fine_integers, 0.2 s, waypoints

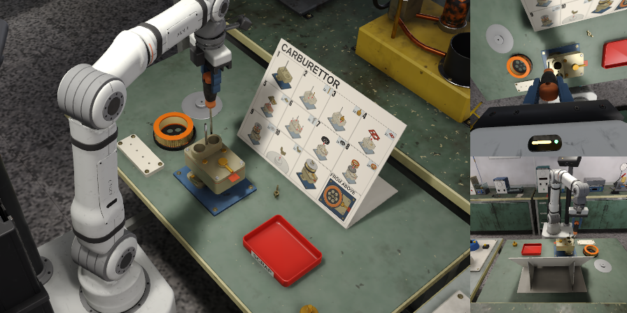R 456 162 280, -1 0 -100, -5 -100 0, 31. Base. Camera -184 -829 1292, 40 55 -73, 81 -58 0
45608,16241,28034,-31383,861,133,3093,0,0,0

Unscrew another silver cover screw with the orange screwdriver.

45649,16471,27817,-30461,-7696,138,0,10,0,-2
